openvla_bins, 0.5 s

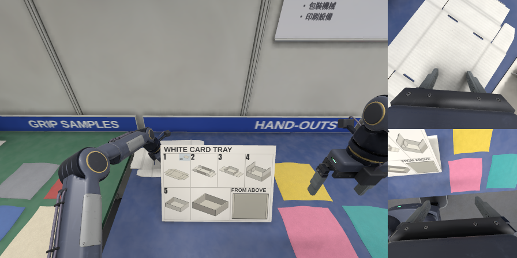R 360 153 455, 0 80 60, 100 0 0, 110. L -136 163 929, 34 59 73, 54 51 -67, 69. Base. Camera 1510, 0 -80 -61

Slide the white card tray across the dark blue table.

128 128 128 128 128 128 255 119 130 126 120 99 116 160 128 128 128
